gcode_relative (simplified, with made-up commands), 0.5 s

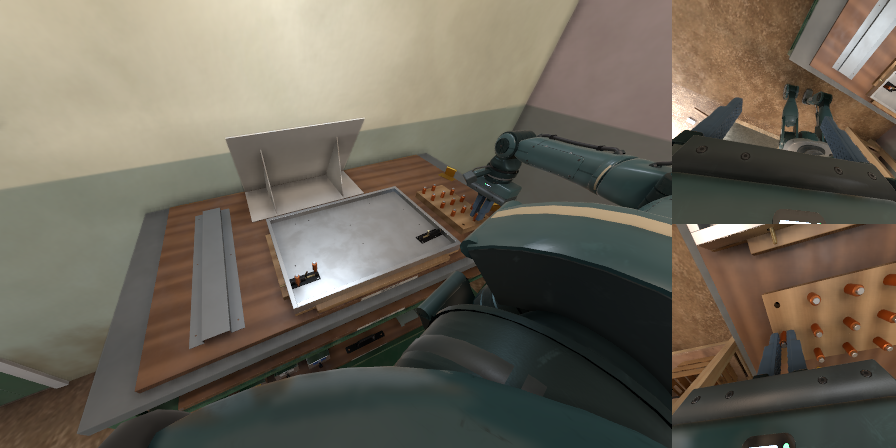R 229 -698 63, 0 0 -100, 97 -26 0, 10. L 333 248 372, 0 0 -100, 0 -100 0, 110. Base. Head -39 42. Camera 94 -53 482, 58 -47 -67, -63 -78 0

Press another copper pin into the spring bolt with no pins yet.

T1 G91 G1 X10.2 Y35.8 Z46.5 A0.0 B0.0 C0.0 S0.0
